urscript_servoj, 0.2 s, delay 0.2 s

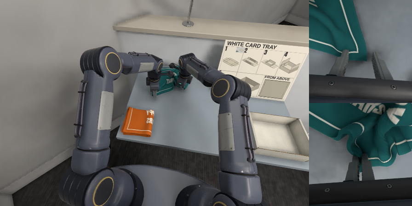R joints -11 76 10 41 -36 65 -41, 680 -49 16, 14 -3 -99, 93 -35 14, 5. L joints -8 59 3 70 -28 54 -53, 603 115 26, 6 0 -100, -98 -20 -6, 45. Torso joints 490. Base. Camera 46 13 694, 58 11 -81, 18 -98 0
servoj([-0.1925, 1.3236, 0.1699, 0.7215, -0.6368, 1.1321, -0.7227]) # right
rq_move(244) # right
servoj([-0.1345, 1.0279, 0.0438, 1.2200, -0.4896, 0.9407, -0.9244]) # left
rq_move(152) # left
set_torso([0.490])
set_base([0.000, 0.000, 0.0000])

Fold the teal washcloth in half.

servoj([-0.1919, 1.3250, 0.1703, 0.7199, -0.6363, 1.1325, -0.7239]) # right
rq_move(255) # right
servoj([-0.1352, 1.0540, 0.0327, 1.2073, -0.4882, 0.9233, -0.8943]) # left
rq_move(163) # left
set_base([0.000, 0.000, 0.0001])
